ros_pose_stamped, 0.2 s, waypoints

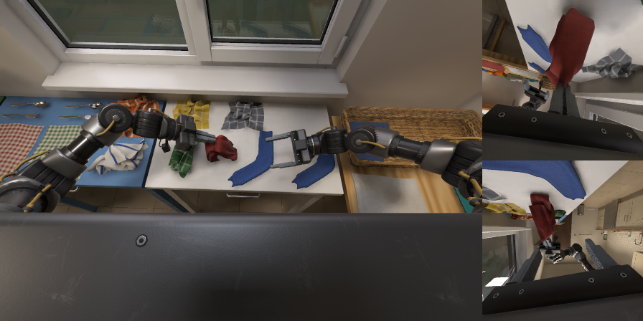R 429 -105 943, -7 96 -26, -96 -14 -25, 85. L 482 106 948, 13 -81 -57, 99 15 1, 3. Base. Head 0 64. Camera 112 0 1538, 43 0 -90, 0 -100 0
right_pose: {position: {x: 0.4289, y: -0.1047, z: 0.9430}, orientation: {x: -0.647, y: 0.459, z: 0.388, w: 0.470}}
right_gripper: {position: 0.0846}
left_pose: {position: {x: 0.4824, y: 0.1057, z: 0.9484}, orientation: {x: 0.580, y: 0.671, z: -0.298, w: 0.352}}
left_gripper: {position: 0.0035}
base: {forward: 0.0000, left: 0.0000, turn_left: 0.000}
head: {pan: 0.001, tilt: 1.121}

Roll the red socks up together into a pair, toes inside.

right_pose: {position: {x: 0.4288, y: -0.1048, z: 0.9430}, orientation: {x: -0.647, y: 0.458, z: 0.388, w: 0.470}}
left_pose: {position: {x: 0.4826, y: 0.1096, z: 0.9472}, orientation: {x: 0.580, y: 0.672, z: -0.298, w: 0.352}}
left_gripper: {position: 0.0041}
